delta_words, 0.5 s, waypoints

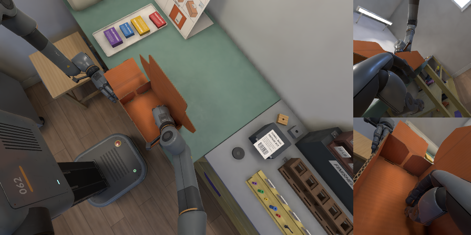R -39 794 192, -6 98 19, -30 -20 93, 5, tips 17 37 123, 24 58 125, 6 58 125, -14 59 121. L -262 839 297, 55 68 -49, -46 73 50, 46, tips 17 -15 123, 26 -79 124, 6 -77 124, -15 -79 121. Base. Camera 1595, 5 97 23, 100 -6 0

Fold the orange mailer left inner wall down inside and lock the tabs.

R down 16 near 5 tipaway 0 open 24t497476504i500500499m500500500r500500500 L right 3 up 3 away 1 tipaway 0 open 2t500500500i500500500m500497500r500500500
